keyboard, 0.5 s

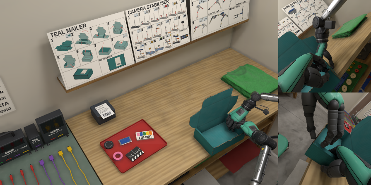R 545 1162 985, 0 100 0, -88 0 -48, 9, tips 15 44 124, 21 68 125, 4 70 125, -12 67 122, -27 68 109. L 560 1101 901, -7 92 38, 16 39 -91, 21, tips 18 -42 122, 21 -78 125, 4 -77 125, -13 -77 122, -28 -80 109. Base. Camera 2019, -1 66 75, 100 2 0

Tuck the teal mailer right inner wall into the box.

R> x1 L> f5 x3 thumb 0 1 1 index 0 -1 0
